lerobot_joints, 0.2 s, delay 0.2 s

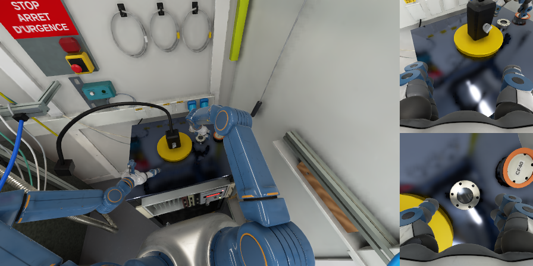R joints 3 72 6 63 122 -44 -18, 654 -182 70, 24 -21 -95, -56 -83 4, 88, tips 0 -56 116, 16 54 117, -16 55 117. L joints 51 53 28 136 -29 -42 40, 458 160 132, 76 -41 -50, -48 -88 0, 115, tips 0 72 116, 15 -71 117, -15 -71 117. Torso joints 335. Camera 56 -20 787, 64 -17 -75, -26 -97 0
{"right_j1.pos": 3.3, "right_j2.pos": 71.6, "right_j3.pos": 5.9, "right_j4.pos": 63.1, "right_j5.pos": 121.7, "right_j6.pos": -44.1, "right_j7.pos": -17.8, "right_grip.pos": 77, "right_thumb_x.pos": 0.0, "right_thumb_y.pos": -56.5, "right_thumb_z.pos": 115.6, "right_index_x.pos": 15.6, "right_index_y.pos": 54.1, "right_index_z.pos": 117.0, "right_middle_x.pos": -15.6, "right_middle_y.pos": 54.8, "right_middle_z.pos": 117.3, "left_j1.pos": 51.2, "left_j2.pos": 53.1, "left_j3.pos": 27.9, "left_j4.pos": 135.5, "left_j5.pos": -29.1, "left_j6.pos": -42.0, "left_j7.pos": 39.6, "left_grip.pos": 100, "left_thumb_x.pos": 0.0, "left_thumb_y.pos": 71.8, "left_thumb_z.pos": 115.6, "left_index_x.pos": 14.8, "left_index_y.pos": -70.8, "left_index_z.pos": 117.1, "left_middle_x.pos": -15.1, "left_middle_y.pos": -70.7, "left_middle_z.pos": 117.0, "t1.pos": 335.3}

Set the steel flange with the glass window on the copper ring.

{"right_j1.pos": 2.6, "right_j2.pos": 72.1, "right_j3.pos": 5.6, "right_j4.pos": 62.6, "right_j5.pos": 121.6, "right_j6.pos": -44.6, "right_j7.pos": -16.4, "right_grip.pos": 78, "right_thumb_x.pos": 0.0, "right_thumb_y.pos": -57.1, "right_thumb_z.pos": 115.6, "right_index_x.pos": 15.6, "right_index_y.pos": 54.5, "right_index_z.pos": 116.9, "right_middle_x.pos": -15.6, "right_middle_y.pos": 55.2, "right_middle_z.pos": 117.3, "left_j1.pos": 51.3, "left_j2.pos": 53.1, "left_j3.pos": 27.9, "left_j4.pos": 135.5, "left_j5.pos": -29.2, "left_j6.pos": -41.9, "left_j7.pos": 39.6, "left_grip.pos": 100, "left_thumb_x.pos": 0.0, "left_thumb_y.pos": 71.6, "left_thumb_z.pos": 115.4, "left_index_x.pos": 14.8, "left_index_y.pos": -70.7, "left_index_z.pos": 117.2, "left_middle_x.pos": -15.1, "left_middle_y.pos": -70.6, "left_middle_z.pos": 117.1, "t1.pos": 335.3}
